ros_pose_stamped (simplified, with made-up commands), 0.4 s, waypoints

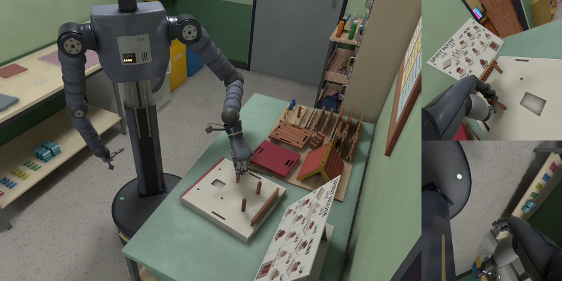R -158 -172 558, -63 68 -39, -27 -65 -71, 96, tips 15 -12 123, 21 106 124, 4 106 125, -13 107 122, -28 104 102. L 517 315 916, 9 1 -100, -99 -11 -9, 7, tips 15 -36 124, 24 -56 126, 6 -58 125, -10 -43 56, -22 -42 51. Base. Camera 1388 -75 1821, -75 23 -62, 29 96 1
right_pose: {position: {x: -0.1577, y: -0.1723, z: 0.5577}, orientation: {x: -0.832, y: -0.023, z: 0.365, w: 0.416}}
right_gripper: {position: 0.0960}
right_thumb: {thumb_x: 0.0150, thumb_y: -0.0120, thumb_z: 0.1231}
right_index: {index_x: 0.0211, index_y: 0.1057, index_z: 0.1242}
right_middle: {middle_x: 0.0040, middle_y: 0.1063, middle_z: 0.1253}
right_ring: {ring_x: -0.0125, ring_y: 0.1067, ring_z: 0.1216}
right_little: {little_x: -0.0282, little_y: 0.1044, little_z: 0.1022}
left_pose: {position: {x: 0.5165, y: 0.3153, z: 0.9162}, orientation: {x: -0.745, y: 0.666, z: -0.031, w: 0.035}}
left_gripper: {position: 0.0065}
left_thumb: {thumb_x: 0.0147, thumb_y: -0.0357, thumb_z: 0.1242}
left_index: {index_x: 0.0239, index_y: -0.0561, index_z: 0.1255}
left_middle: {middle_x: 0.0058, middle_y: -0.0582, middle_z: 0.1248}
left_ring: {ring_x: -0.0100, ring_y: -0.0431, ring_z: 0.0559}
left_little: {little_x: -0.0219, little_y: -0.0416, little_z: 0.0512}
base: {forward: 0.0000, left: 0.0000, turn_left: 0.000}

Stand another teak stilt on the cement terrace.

right_pose: {position: {x: -0.1575, y: -0.1724, z: 0.5578}, orientation: {x: -0.832, y: -0.023, z: 0.366, w: 0.416}}
left_pose: {position: {x: 0.5157, y: 0.3148, z: 0.9005}, orientation: {x: -0.745, y: 0.665, z: -0.032, w: 0.036}}
left_gripper: {position: 0.0000}
left_thumb: {thumb_x: 0.0160, thumb_y: -0.0528, thumb_z: 0.1181}
left_index: {index_x: 0.0218, index_y: -0.0467, index_z: 0.1218}
left_middle: {middle_x: 0.0056, middle_y: -0.0504, middle_z: 0.1211}
left_ring: {ring_x: -0.0101, ring_y: -0.0434, ring_z: 0.0556}
left_little: {little_x: -0.0215, little_y: -0.0416, little_z: 0.0512}
